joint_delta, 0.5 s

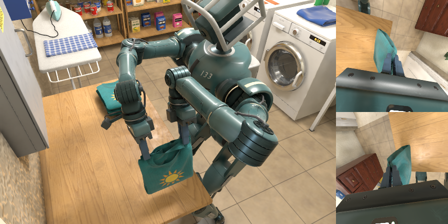R joints 107 -14 -87 59 -66 77 73, 421 226 295, -5 38 -92, 0 -93 -38, 4. L joints 127 46 -97 134 -62 109 -95, 284 219 296, 3 37 -93, -1 93 37, 7. Torso joints 382. Base. Camera 556 707 928, -30 -67 -68, -91 40 0

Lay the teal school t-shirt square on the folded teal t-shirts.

R500502500503500498501497 L501499500500501500501499 B499448501
